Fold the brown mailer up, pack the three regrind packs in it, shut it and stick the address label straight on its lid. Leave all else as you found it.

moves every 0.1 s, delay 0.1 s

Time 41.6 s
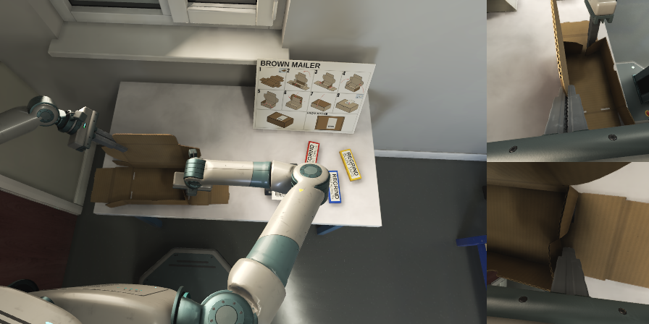C571 R446787318474597499597526497000e545703303 L399746348559580490497489401003e296676300

R472499475
R487499485
hold
hold
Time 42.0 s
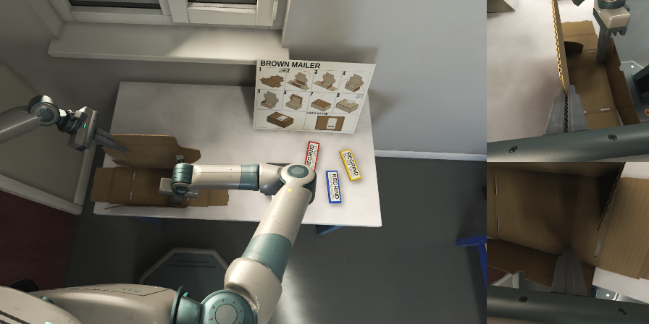C571 R435787311470595495595530497000e538708304 L399746348558581489497489401003e296676300

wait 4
R501500500
hold
hold
hold
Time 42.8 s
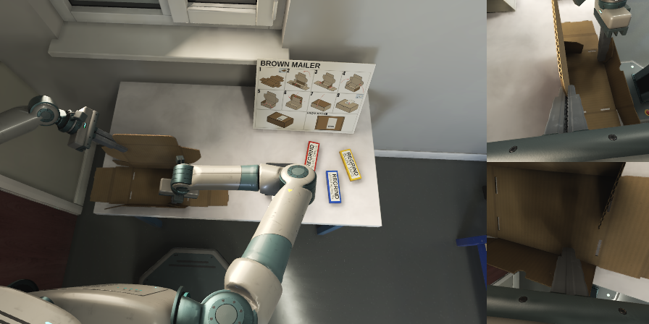C571 R435787311469595494595531497000e538708304 L399746348558581489497489401003e296676300

R503495508502500496540e494492508
R506491516505501492540e489486514
R512490521509501488540
R518494518512502487519
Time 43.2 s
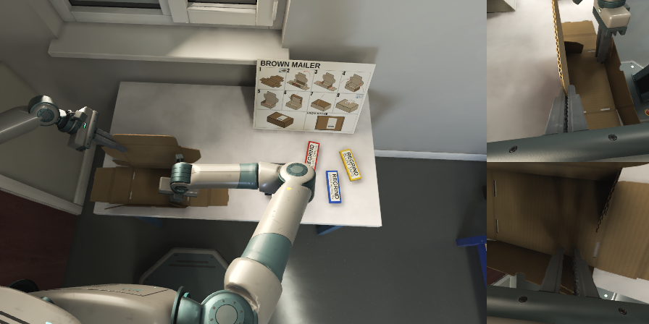C571 R436786313473596497596527497031e537706306 L399746348558581490497489401003e296676300

R530497513515503487500
R537499509518503487500
R532499512520503489500
R520500516522502491500e495505500
